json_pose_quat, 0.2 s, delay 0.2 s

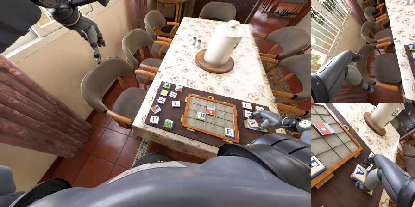R 243 -632 70, -3 0 -100, 98 -20 -3, 51, tips 15 12 124, 24 78 125, 6 78 125, -10 43 56, -22 41 51. L 539 130 420, 0 0 -100, -100 0 0, 96, tips 15 12 123, 21 -106 124, 4 -106 125, -13 -107 122, -28 -104 102. Base. Camera 118 -13 653, 53 -9 -84, -18 -98 0
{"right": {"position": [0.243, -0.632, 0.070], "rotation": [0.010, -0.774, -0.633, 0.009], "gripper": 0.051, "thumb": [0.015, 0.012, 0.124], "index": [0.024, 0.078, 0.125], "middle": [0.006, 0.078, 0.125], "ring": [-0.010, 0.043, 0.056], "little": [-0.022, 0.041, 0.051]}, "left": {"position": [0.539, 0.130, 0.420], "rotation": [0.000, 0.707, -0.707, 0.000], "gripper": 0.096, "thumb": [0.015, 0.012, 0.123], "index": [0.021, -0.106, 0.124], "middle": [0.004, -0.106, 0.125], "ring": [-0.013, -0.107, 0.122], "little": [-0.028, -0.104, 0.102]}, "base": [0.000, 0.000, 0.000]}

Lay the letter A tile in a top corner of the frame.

{"right": {"position": [0.278, -0.616, 0.072], "rotation": [0.013, -0.664, -0.747, 0.014], "gripper": 0.036, "thumb": [0.016, 0.022, 0.124], "index": [0.023, 0.073, 0.125], "middle": [0.006, 0.074, 0.124], "little": [-0.021, 0.041, 0.051]}, "left": {"position": [0.539, 0.131, 0.420]}}
